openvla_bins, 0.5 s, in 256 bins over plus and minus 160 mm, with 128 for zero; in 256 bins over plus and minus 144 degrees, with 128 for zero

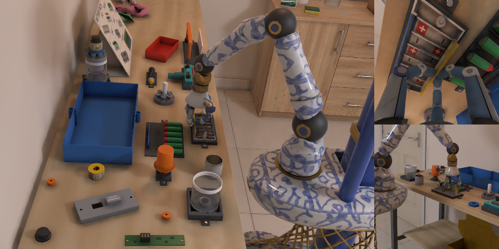R 24 -3 1744, -14 83 53, -99 -10 -11, 1, tips 0 -11 132, 6 5 131, -5 5 132. Base. Camera 994, 9 -83 -56

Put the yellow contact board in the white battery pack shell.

127 134 132 128 128 128 0 128 128 128 128 128 128 128 128 128 128 128 128
